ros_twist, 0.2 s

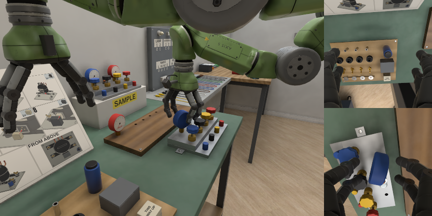R 445 -40 77, 0 0 -100, 99 -11 0, 61, tips 19 -39 146, 18 39 146, -18 39 146, -18 -38 146. L 529 323 193, 0 0 -100, 0 -100 0, 126, tips 18 74 147, 18 -74 147, -18 -74 147, -18 74 147. Base. Camera 156 473 323, 55 -76 -35, -81 -59 0

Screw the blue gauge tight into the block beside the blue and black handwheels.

right_twist: {linear: {x: -0.001, y: -0.006, z: 0.006}, angular: {x: -0.04, y: -0.02, z: 2.09}}
right_gripper: {position: 0.062}
right_thumb: {thumb_x: 0.000, thumb_y: 0.000, thumb_z: 0.000}
right_index: {index_x: 0.000, index_y: 0.000, index_z: 0.000}
right_middle: {middle_x: 0.000, middle_y: 0.000, middle_z: 0.000}
right_ring: {ring_x: 0.000, ring_y: 0.000, ring_z: 0.000}
left_twist: {linear: {x: 0.000, y: 0.000, z: 0.000}, angular: {x: 0.00, y: 0.00, z: 0.00}}
left_gripper: {position: 0.126}
left_thumb: {thumb_x: 0.000, thumb_y: 0.000, thumb_z: 0.000}
left_index: {index_x: 0.000, index_y: 0.000, index_z: 0.000}
left_middle: {middle_x: 0.000, middle_y: 0.000, middle_z: 0.000}
left_ring: {ring_x: 0.000, ring_y: 0.000, ring_z: 0.000}
cmd_vel: {linear: {x: 0.000, y: 0.000}, angular: {z: 0.00}}
